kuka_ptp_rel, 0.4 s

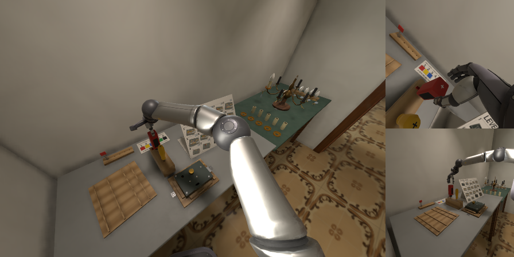R joints 109 3 66 61 95 49 -142, 626 111 1070, 0 -1 -100, 92 39 0, 58, tips 13 4 105, 17 74 105, 4 75 105, -10 75 102. Torso joints 834. Base. Camera 134 -15 1512, 72 -13 -68, -17 -98 0

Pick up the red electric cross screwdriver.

PTP_REL {A1 -0.14, A2 -0.04, A3 0.03, A4 -0.17, A5 0.14, A6 -0.07, A7 -0.30}
GRIP(58.3)
